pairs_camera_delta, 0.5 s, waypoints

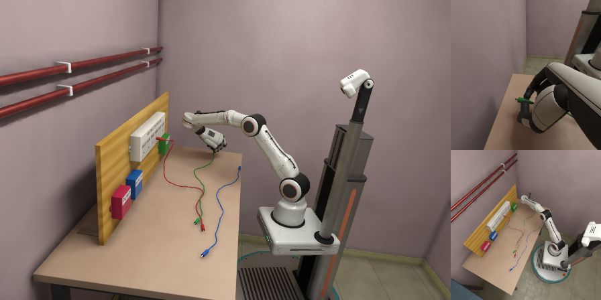R -58 -13 1945, 3 57 82, 97 19 -16, 0, tips 25 51 154, 26 79 156, 9 64 89, -14 60 80, -31 60 72. Base. Camera 757, 12 -92 -37

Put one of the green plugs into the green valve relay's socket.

position x=-23 y=-17 z=-49 rotation rx=+11.2 ry=-16.1 rz=-7.3 grip=+1 thumb thumb_x=+1 thumb_y=+10 thumb_z=-4 index index_x=+1 index_y=-10 index_z=-5 middle middle_x=+0 middle_y=-1 middle_z=+0 ring ring_x=+0 ring_y=+0 ring_z=+0 little little_x=+1 little_y=+0 little_z=+0 | base forward=+0 left=+0 turn_left=+0.0
